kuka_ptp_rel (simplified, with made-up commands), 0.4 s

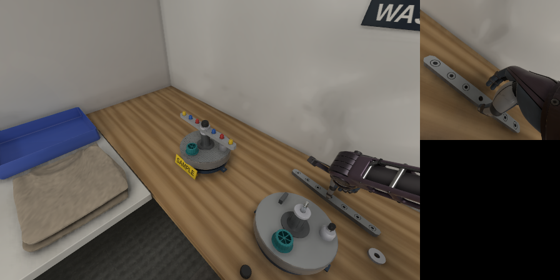R joints 98 19 -124 77 63 -59 99, 630 -102 43, 0 0 -100, 91 -42 0, 41, tips 13 13 104, 20 66 105, 5 66 105, -8 33 56, -18 33 50. Torso joints 606. Base. Camera 125 43 539, 66 40 -63, 52 -85 0

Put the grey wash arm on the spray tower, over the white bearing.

PTP_REL {A1 -2.60, A2 -0.69, A3 -0.19, A4 -1.81, A5 -1.80, A6 1.14, A7 0.90}
GRIP(41.4)
